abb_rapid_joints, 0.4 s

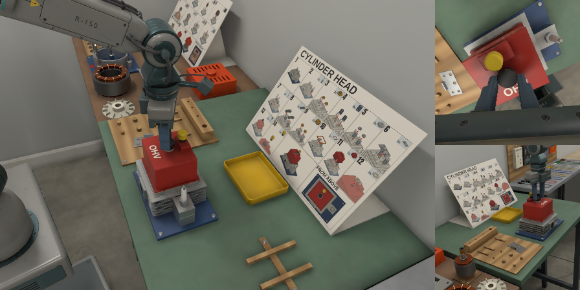R joints 27 4 13 114 -1 62 21, 440 -97 975, 1 0 -100, -56 -83 0, 28. Torso joints 399. Base. Camera 188 -606 1454, 46 59 -66, 81 -58 5
MoveAbsJ [26.6,3.9,13.0,113.6,-1.1,62.3,21.0], vmax, fine, tool0;
g_MoveTo 28.1;
Set_torso [399.0];
Set_base [0.0,0.0,0.0];

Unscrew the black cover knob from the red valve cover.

MoveAbsJ [28.3,3.9,14.3,113.6,-1.3,62.1,-31.8], vmax, fine, tool0;
g_MoveTo 15.1;
Set_base [-0.1,0.0,0.0];
